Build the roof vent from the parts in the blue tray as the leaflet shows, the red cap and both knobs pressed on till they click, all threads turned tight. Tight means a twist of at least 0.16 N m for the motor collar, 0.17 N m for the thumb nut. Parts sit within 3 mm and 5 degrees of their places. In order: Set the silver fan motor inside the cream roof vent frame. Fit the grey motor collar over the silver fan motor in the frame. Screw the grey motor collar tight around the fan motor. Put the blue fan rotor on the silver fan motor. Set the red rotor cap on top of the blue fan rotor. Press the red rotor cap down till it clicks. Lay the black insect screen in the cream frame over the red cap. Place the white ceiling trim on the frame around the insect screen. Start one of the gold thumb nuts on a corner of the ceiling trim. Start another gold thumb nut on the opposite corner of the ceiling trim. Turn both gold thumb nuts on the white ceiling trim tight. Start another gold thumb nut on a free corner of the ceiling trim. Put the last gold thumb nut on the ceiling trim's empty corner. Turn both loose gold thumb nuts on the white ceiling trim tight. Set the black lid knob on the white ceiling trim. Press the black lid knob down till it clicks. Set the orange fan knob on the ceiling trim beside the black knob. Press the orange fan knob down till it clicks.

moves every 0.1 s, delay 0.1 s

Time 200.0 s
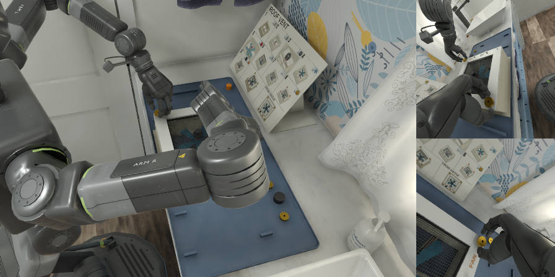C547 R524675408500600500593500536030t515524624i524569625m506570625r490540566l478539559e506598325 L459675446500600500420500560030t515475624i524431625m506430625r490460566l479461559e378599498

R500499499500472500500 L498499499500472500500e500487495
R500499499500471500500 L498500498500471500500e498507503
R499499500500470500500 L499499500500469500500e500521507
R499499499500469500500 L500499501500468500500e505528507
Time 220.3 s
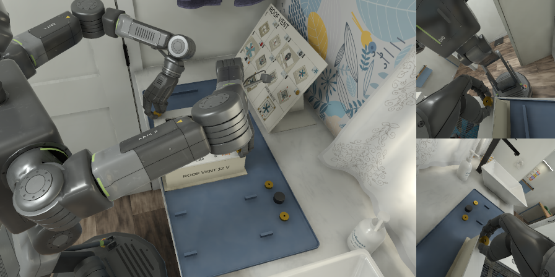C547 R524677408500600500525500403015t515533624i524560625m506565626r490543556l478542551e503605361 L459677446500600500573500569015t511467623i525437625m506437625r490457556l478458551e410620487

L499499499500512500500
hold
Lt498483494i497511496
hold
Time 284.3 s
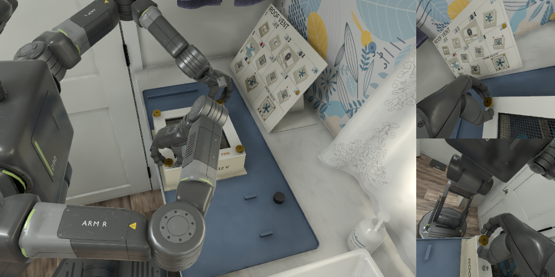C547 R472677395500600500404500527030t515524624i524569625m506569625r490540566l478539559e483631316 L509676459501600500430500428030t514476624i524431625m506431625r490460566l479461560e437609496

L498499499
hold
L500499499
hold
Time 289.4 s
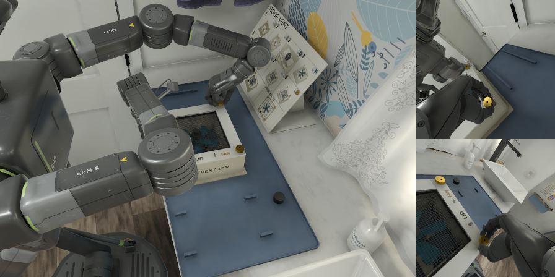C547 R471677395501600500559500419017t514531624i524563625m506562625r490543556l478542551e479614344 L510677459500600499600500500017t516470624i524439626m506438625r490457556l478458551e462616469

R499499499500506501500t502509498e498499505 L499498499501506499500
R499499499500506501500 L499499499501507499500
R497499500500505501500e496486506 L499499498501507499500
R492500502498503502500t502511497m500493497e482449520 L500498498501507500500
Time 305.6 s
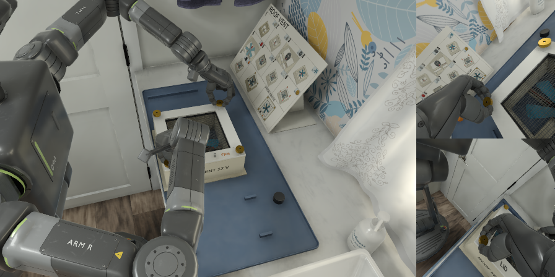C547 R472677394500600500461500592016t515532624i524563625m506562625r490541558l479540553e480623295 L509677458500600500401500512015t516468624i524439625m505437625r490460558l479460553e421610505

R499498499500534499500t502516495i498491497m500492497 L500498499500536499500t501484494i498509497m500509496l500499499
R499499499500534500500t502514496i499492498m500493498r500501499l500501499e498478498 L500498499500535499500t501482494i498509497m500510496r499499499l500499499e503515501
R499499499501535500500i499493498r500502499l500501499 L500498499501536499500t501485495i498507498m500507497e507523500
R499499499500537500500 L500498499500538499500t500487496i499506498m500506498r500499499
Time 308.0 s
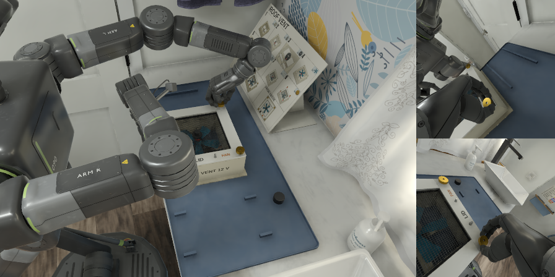C547 R471677395501600500561500421016t510532624i524561625m506563625r490543556l478542551e479614344 L510677458500600499600500503014t521468624i524441625m506439624r490457556l478458551e462616468

R500499500500509500500t515520493i498491497 L498498498501509500500t489482493
R500499500501509500500e499497503 L498498498502509500500e501499499
R496499502500506501500e490467513 L498498498502508500500
R495500502499505502500i497489496e474429524 L498498498501508500500
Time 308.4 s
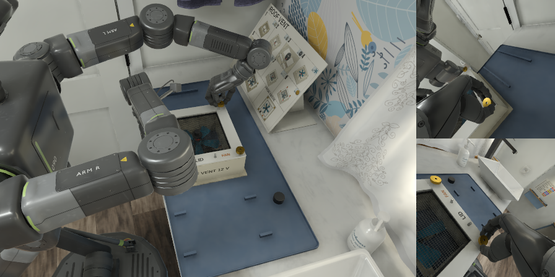C547 R471677395500600500552500415015t514532624i525562625m505562625r490543556l478542551e478609346 L510677458500600499600500493014t520468624i524441625m506439625r490457556l478458551e462615468

R499499499500508500500t506518493m501489495e460416529 L497498498501508500500
R501498498502508499500t502515494i497487495e468444519
R501498498 L497498498501503500500
hold
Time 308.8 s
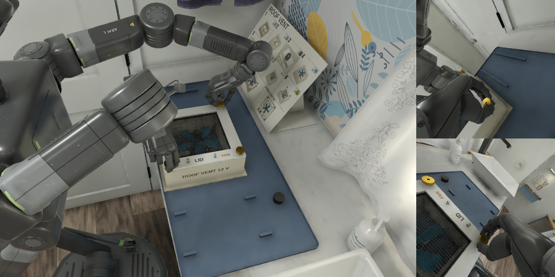C547 R471677395501600499545499411015t520533624i524562625m506563626r490543556l478542551e467587353 L510677459500600499599500485014t520469624i524441625m506438625r490457556l478458551e462615468

Rt502517494i497489497
hold
hold
R499498500500508500500t501518493
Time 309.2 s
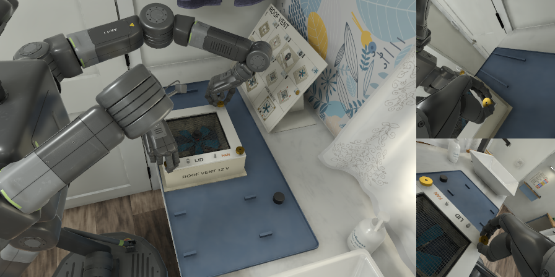C547 R471677395500600500545500411015t519533624i524561625m506563625r490543556l478542551e467587353 L510677458500600499599500485014t520468624i524441625m506438625r490457556l478458551e462615468

R499499499500519500500e488492513
R499499499500519500500e483486515 Lt489482493i499505498
hold
R498498499501503500500
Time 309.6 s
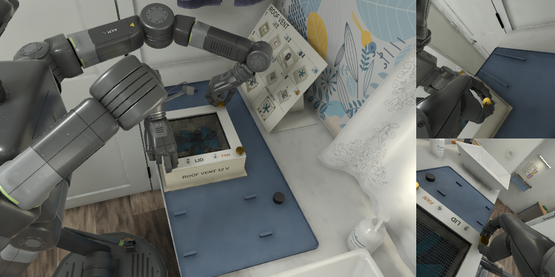C547 R472677395501600499526499403015t516532623i524561625m506564626r490543556l478542551e462583357 L510677458500600498599500485014t519468624i524441625m506438625r490457556l478458551e462615468

hold
hold
Lt492488496i499503499m500505498
Lt498497500i500501500m500501500
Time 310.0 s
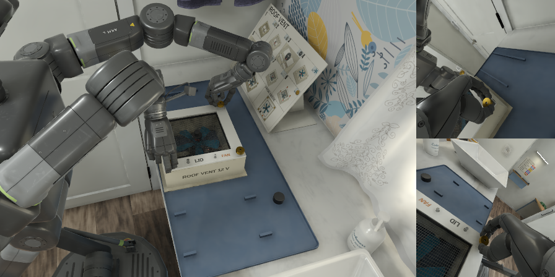C547 R472677395501600500525500403015t515532623i524561625m506564626r490543556l478542551e462583357 L510677458500600498599500485015t520469624i525441625m506438625r490457556l478458551e462615468

Lt500501500i500499500m500499500
Lt499501500i500499500m500498500
L498498499t498502500i500498500m500498500
Lt498502500i500497500m500497500
Lt497505500i500492500m500495500r500501502l500501501
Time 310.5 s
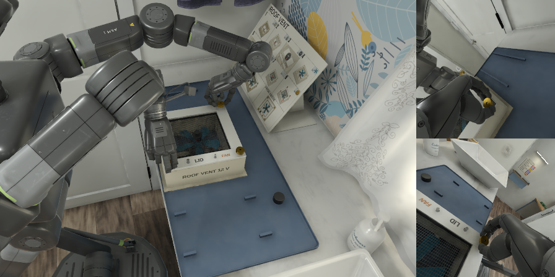C547 R472677395501600500525500403015t515532623i524561625m506564626r490543556l478542551e462583357 L510677458500600499599500484020t521472624i525438625m506435625r490457556l478458551e462615468

Lt495505500i499493500r500504503l501503503
Lt494505500r500501505l500501504
Lt497501500r500501504l500501503
L499498500501496499500t499499500i500499500l500499504
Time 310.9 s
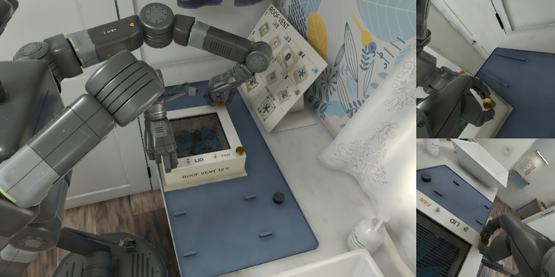C547 R472677395501600500525500403016t515532623i524561625m506564626r490543556l478542551e462583357 L510677458500600499599500484031t515477624i524432625m506431625r490459561l478460555e462615468

L499496500501485499500r500500502
L499495500500472500500r500500502e499503502
L498494499499460500500r500500502l500500501e497504508
Rt504518494i498491496 L498495499500454500500r500500502e493505515
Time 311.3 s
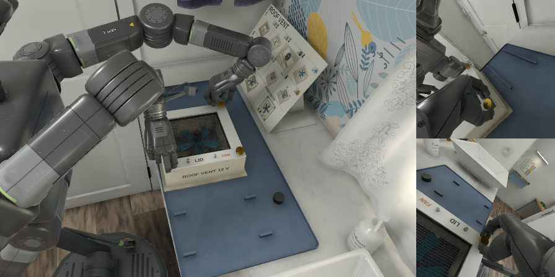C547 R472677395501600500525500403016t515532623i524561625m506564626r490543556l478542551e462583357 L510676458501600500598499519030t515476624i524431625m506431625r490460563l478460558e461615470

L498497499500451500500r500500502e488505523
L499498499500450500500r500500502l501501501
L499498498499450500500
L498498498499450500500e470498538
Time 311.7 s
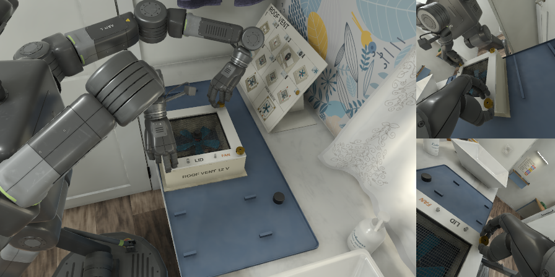C547 R472677395500600500525500403016t515532624i524561624m506564625r490543556l478542551e462583357 L510675458500600500562500578030t515476624i524431625m506431625r490460566l479460559e454617481

L498500498500450500500l500500501
Re499500501 L498501497500452500500e464495534
L498503497500458499500
L499502497500468499500
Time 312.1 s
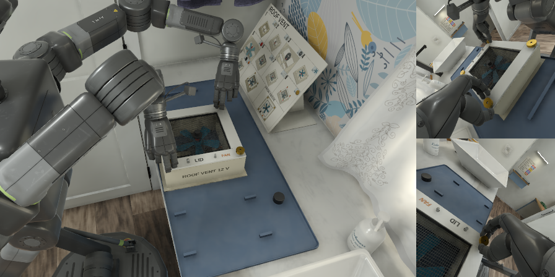C547 R472677395500600500525500403016t515532624i524561624m506564625r490543556l478542551e462583357 L510676458500600500501500600030t515476624i524431625m506431625r490460566l478460560e440615495

L499500498499483499500
L499499498
hold
hold
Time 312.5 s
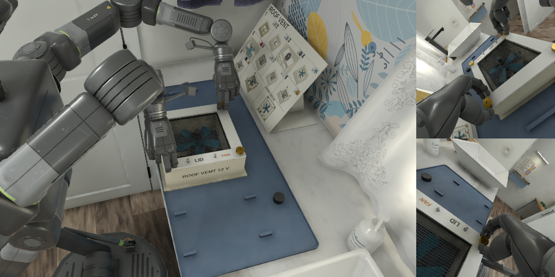C547 R472677395500600500525500403016t515532624i524560624m506564625r490543556l478542551e462583357 L510677458500600499486501599030t515476624i524431625m506431625r490460566l478460560e436615497

Ri498492498 L498499499501500500500
hold
L499498499t500497500i500503500m500503500
L500498500t500495500i500504500m500504500
L501498500i500504500m500504500
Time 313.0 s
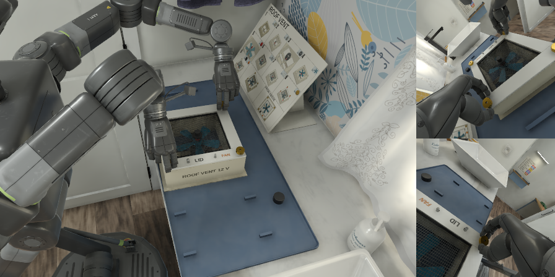C547 R472677395500600500525500403016t515532624i524561625m506564625r490543556l478542551e462583357 L510677458500600500485500599027t515474624i524432625m506433625r490460566l478460560e436615497

L500499500t500496500i500504500m500504500
Lt500496500i500504500m500504500
Li500504500m500499500
Lt500496499i499502500m500502499
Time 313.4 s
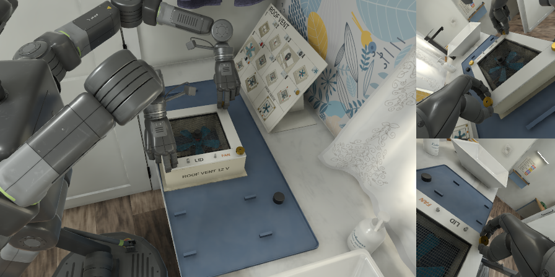C547 R472677395501600500525500403016t515532624i524561625m506564625r490543556l478542551e462583357 L511677458500600500486500599019t515470625i524437626m506435625r490460566l478460560e436615497

Lt501488496i499505498m500506497r500500498l501500498
Lt501486495i499506497m500508497r500500497
Li499508498m500508498r500500497l501500497
L499498498500504500500t500487496r500500497
L499498498500515500500m500508497r500500497l500500498e513500490
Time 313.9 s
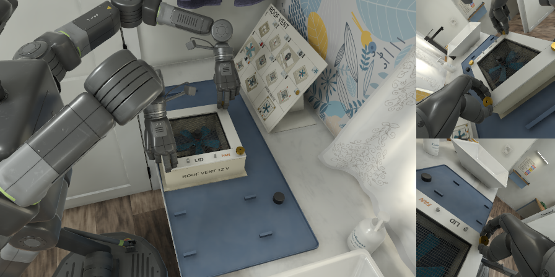C547 R472677395500600500525500403016t515532624i524561625m506564625r490543556l478542551e462583357 L511677458500600500486500599017t516468624i524437625m506436625r490460563l479460557e437615497

L499499499500526500500r500500497l500500498
L499498499500531500500t500485495i498508497m500508497r500500497l500500498
L499498498500528500500t499483494i498510496l500499498
L498499498500517500500t499481494i498512496m500507497r500499497l500499498
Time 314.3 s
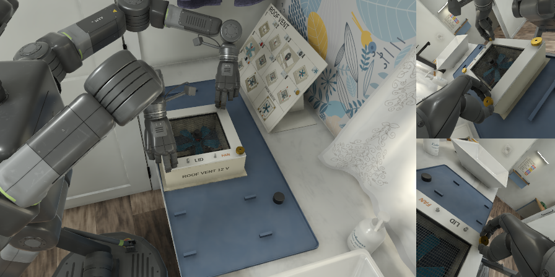C547 R472677395500600500525500403016t515531624i524560625m506563625r490543556l478542551e462583357 L511677458500600499520501598016t518469624i523436626m506439624r490460559l479460554e446617490

Ll500499498
L497498499501501500500t497481494l500499498
Rt503519494m500487494 Lm500505498r499499499
hold
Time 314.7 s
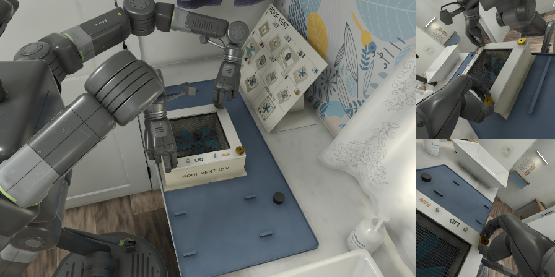C547 R472677395500600500525500403016t515532624i524560625m506564625r490543556l478542551e462583357 L511677458500600500530500595015t518468624i523436625m506440624r490459557l478459552e447617489

L499498499500501500500
L499499499500510500500t496481493r500498499e508498491
L499499498500520500500
L499498498500519500500
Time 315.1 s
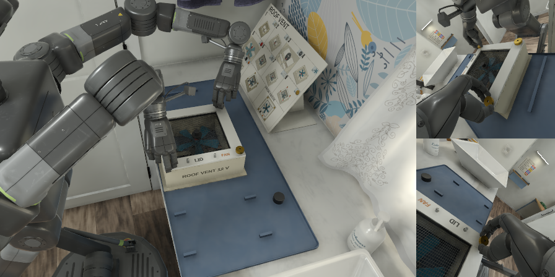C547 R472677395500600500525500403016t515531624i524560625m507563625r490543556l478542551e462583357 L511677458500600500542500591015t518468624i523435626m506440624r490457556l478458551e450616486

hold
Lt494482493
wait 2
Rt502512497i499495498m499492497 Lt496489497i499508498m500502499
Rt500502500i500499500m500499500 Lt499498500i500501500m500501500
Rt500499500i500501500m500501500 Lt500501500i500499500m500499500
Rt500499500i500502500m501501500 Lt500501500i500499500m500498500
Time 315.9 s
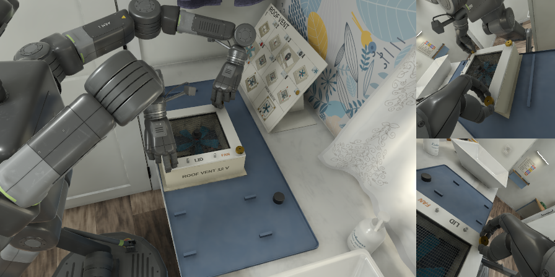C547 R472677395500600500525500403018t515530624i524561625m506564626r490543556l478542551e462583357 L511677458500600499549501587017t519469624i524434626m506441624r490457556l478458551e451617484

Rt500498500i499502500m500502500 Lt499501500i500498500m500497500
Rt500498500i499502500m500502500 Lt499502500i500497500m500497500
Rt500493500i499508500m500507500r500498502l500499502 L499499499t498506499i500495499m500491500r500502502l500501501
Rt500488500i500515500m500512500r500499504l500499503 Lt497507500i500497500r500501504l501503503
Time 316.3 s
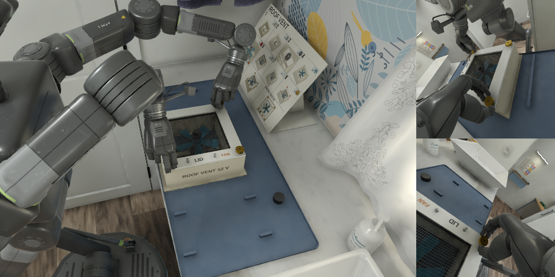C547 R471677395500600500525500403023t515528624i524565625m507567626r490543556l478541551e462583357 L511677458500600499549501587023t519472624i524431626m506437624r490457556l478458551e452617484

Rm500509500r500497504l501497504 Lt497504500m501494501r500503504l501502505
Ri500506500r500499505l501499505 Lr500501506l500501503
Rm500501499r500500504 Lr500500504l500500502
Rr500500504l500501503 Lr500500504l500500502
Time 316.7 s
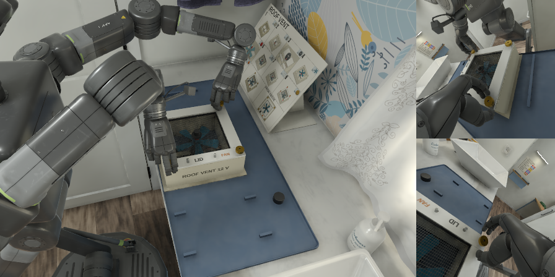C547 R471677395500600500525500403046t515517624i524578625m507577626r490540562l479539556e462583357 L511677458500600499549501587033t516477624i524429626m506429625r490460562l478461556e452617484

Rr500500502l500500502
Rr500500502 Lr500500502l501500502
R500497499r500500502 L499495499
R501490499500499500500l501500501e505502494 L499488499r500500501l500500502
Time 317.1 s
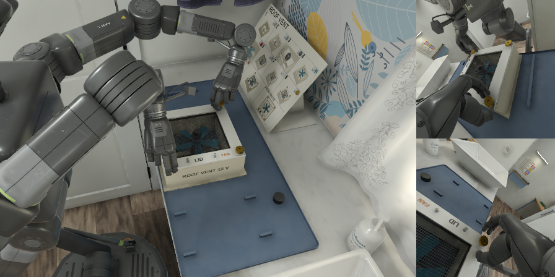C547 R471677395500600500525500403047t515516624i524578625m507577625r490541565l478539559e462583357 L511677458500600499549501587033t515477624i524429626m507429625r490459565l479461558e452617484

R508485497500497500500e511505487 L499483500500495499500
R523485494500494500500e518511480 L500483503500485500500l500500501
R538489491500490500500e523518474 L502488506500474500500
R550495489500486500500e528529469 L503493508500467500500
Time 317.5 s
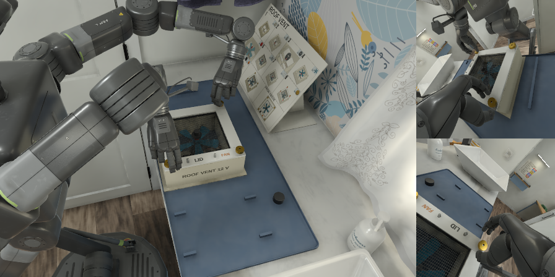C547 R478672394500600500531500405047t515516624i524578625m507577625r490541566l479539560e469587349 L511671459500600500537500593033t515477624i524429626m507429625r490460566l478461560e448614488

R557501488500483500500e529539466 L503496508500463500500
R559507488500483499500e526546469 L503496508500462500500
R558512487500484499500e520545472 L503497509500462500500
R557516487500484499500e512532479 L503496509500462500500
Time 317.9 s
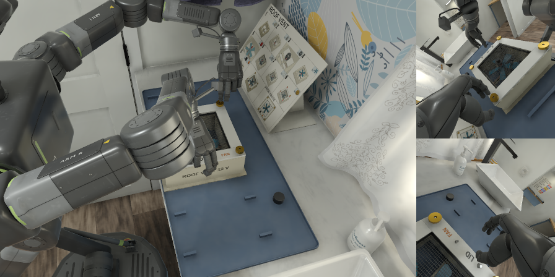C547 R501673390499600500552500414047t515516624i524578625m507577625r490541566l479539560e479604336 L513670463500600500486500599033t515477624i524429626m507429625r490460566l478461560e436612497

R556519488500483499500 L502497509500462500500
R556520489501483499500 L502497508500462500500e475491513
R556521489501484499500 L503497508500462499500e478489510
R555521489501484499500 L504497508500462499500e482489507
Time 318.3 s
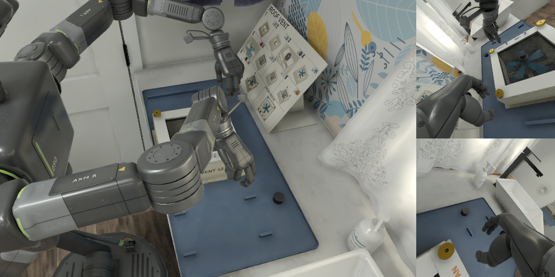C547 R525681385499600500569500428047t515516624i524578625m507577625r490541566l479539560e482611331 L514669467500600500437500578033t515477624i524429626m507429625r490460566l478461560e426608502

R553521489500485499500 L503498508499462500500e485495506
R546517491501486499500 L503496508499462500500e489500505
R536514494501489499500 L503497508500462500500e492503504
R525509496501492498500 L504496509500461500500
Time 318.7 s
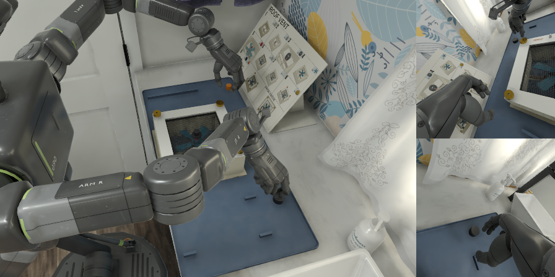C547 R545690381499600499582501443047t515516624i524578625m507577625r490541566l479539560e482619332 L516669471500600500406500535033t515477624i524429626m507429625r490460566l478461560e420608505

R516505498501495498500 L503497509500461500500
R507501499 L503496509500461500500e508497496
L503497508500461500500
L504497509500461500500
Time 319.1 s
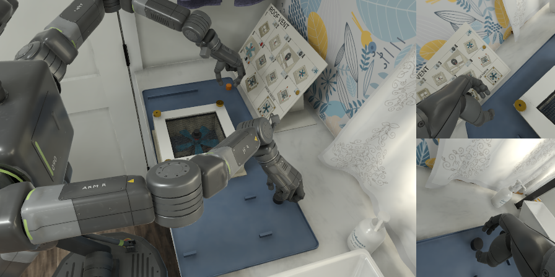C547 R551692380500600500585500448047t515516624i524578625m507577625r490541566l479539560e482621332 L518668475500600499402500481033t515477624i524429626m507429625r490460566l478461560e423606503

L504497508501461500500
L504497508501461500500
L504498508500462500500e526492482
L503498508500465500500e525491481
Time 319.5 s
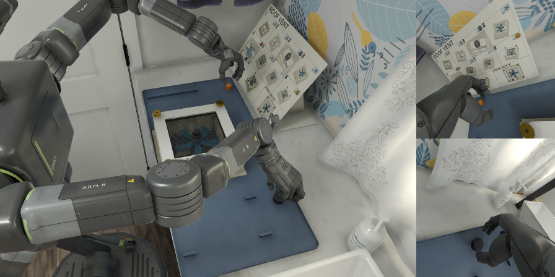C547 R551692380500600500585500448047t515516624i524578625m507577625r490541566l479539560e482621332 L520667479500600500426500433033t515477624i524429626m507429625r490460566l478461560e432604497

L502497507500470500500e522495483
L501497504500478500500
L500498502500485500500
hold
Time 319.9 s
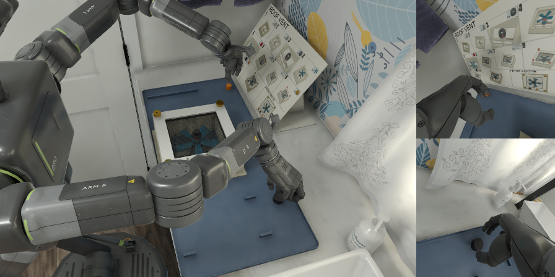C547 R551692380500600500585500448047t515516624i524578625m507577625r490541566l479539560e482621332 L521667482501600500457500410033t515477624i524429626m507429625r490460566l478461560e439602492

hold
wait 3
R498499499 L499499499
hold
hold
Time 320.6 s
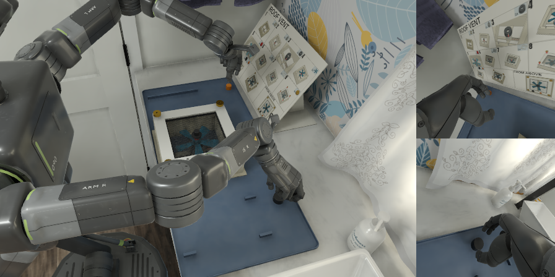C547 R551692380500600500585500448047t515516624i524578625m507577625r490541566l479539560e482621332 L521667482501600500460500409033t515477624i524429626m507429625r490460566l478461560e439602492

L498498499
hold
R499499499
R498506499
R497514499499499501500
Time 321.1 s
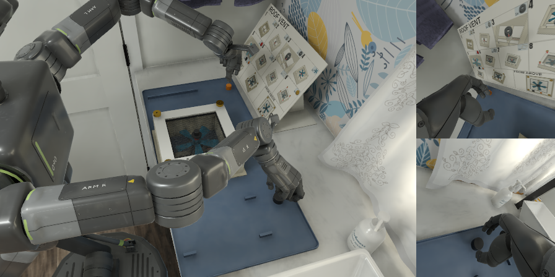C547 R551693380500600500585500448047t515516624i524578625m507577625r490541566l479539560e482622332 L521667482501600500460500409033t515477624i524429626m507429625r490460566l478461560e439602492

R497518499
R499516499
R499509498
R499503498
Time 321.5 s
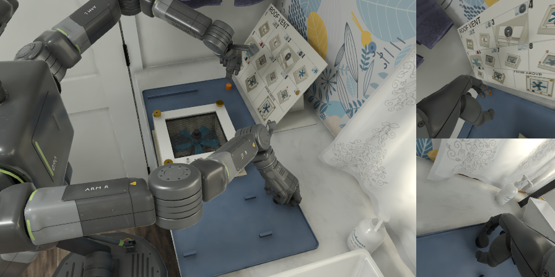C547 R551699380499600499586500449047t515516624i524578625m507577625r490541566l479539560e482626334 L521667482501600500460500409033t515477624i524429626m507429625r490460566l478461560e439602492

hold
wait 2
Rt500505500i500495500m500496500
hold
Rt500505500i500495500m500495500
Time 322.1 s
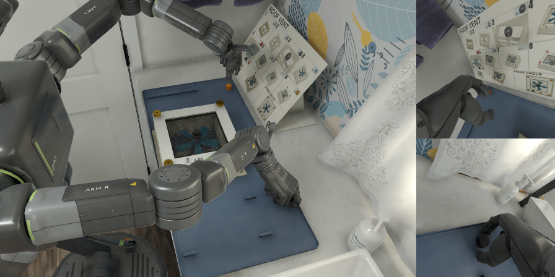C547 R551700380500600499586500449042t515519624i524575625m507575625r490541566l479539560e482626334 L521667482501600500460500409033t515477624i524429626m507429625r490460566l478461560e439602492

Rt500504500i500495500m500496500
Rt500504500i500495500m500496500
Rt500504500i500495500m500496500
Rt500504500i500495500m500496500
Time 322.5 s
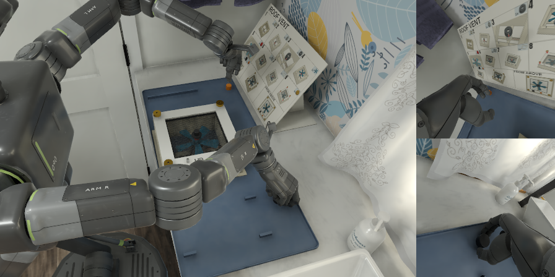C547 R551700380500600499586500449031t515524624i524569625m507570625r490541566l479539560e482626334 L521667482501600500460500409033t515477624i524429626m507429625r490460566l478461560e439602492

Rt500505500i500494500m500496500
Rt500500499i500499500m500495500
Rt500504499i500498499m500499500
Rt501510498i499496499m499498499r500500498l500500498
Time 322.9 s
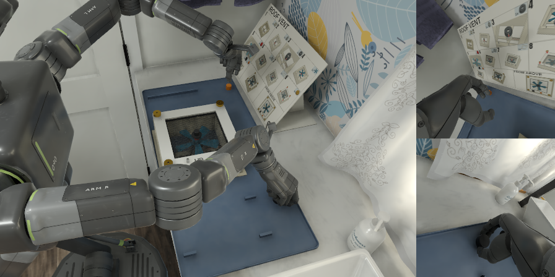C547 R551700380500600499586500449027t515524625i524566626m507566625r490541566l479539560e482626334 L521667482501600500460500409033t515477624i524429626m507429625r490460566l478461560e439602492

Rt502516496i499493498m499496498r500500497
R498495499t502516496i499492498m500494498r500500497l501500497
R496487500i499491498m500494498r500500497
R489479502r500500497l501500498
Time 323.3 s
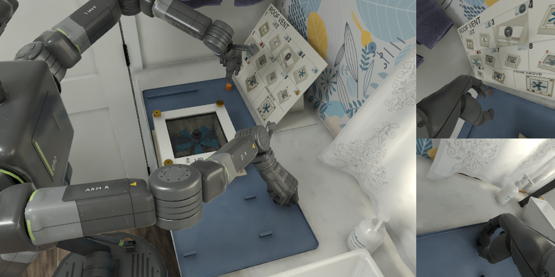C547 R550699380500600499586500449024t515527624i524566626m506566625r490540563l479539557e482625333 L521667482501600500460500409033t515477624i524429626m507429625r490460566l478461560e439602492

R474474506500499500500r500500497l500500498e501476490
R459472510r500500497l500500498e500472487
R450472512500498500500e499472488 Le501499499
R446473514501498500500r500501497l500501498e498474493
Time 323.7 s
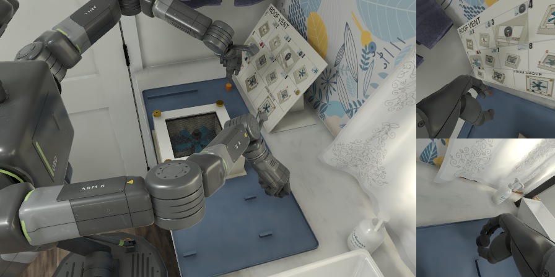C547 R539689384500600499586500450024t515527624i524565626m506566625r490540560l479539554e482614328 L521667482501600500460500409033t515477624i524429626m507429625r490460566l478461560e439602492

R444475513500498501500
R444475514500498501500
R444475514500498501500r499501498l500501498
R444476514500498501500e495482509
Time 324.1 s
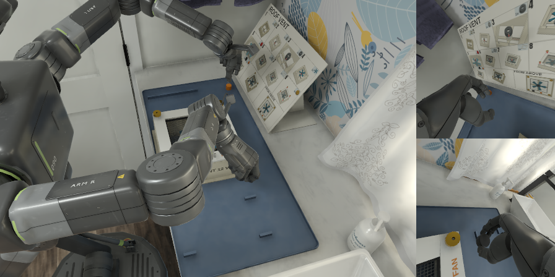C547 R517679389500600500588500452024t515527624i524565626m506566625r490541557l479540552e481605327 L521667482501600500460500409033t515477624i524429626m507429625r490460566l478461560e439602492

R442478515500498500500e494482514
R444483514500498500500e494486517
R449487513500498501500e494488517
R460492510500498501500e496495515
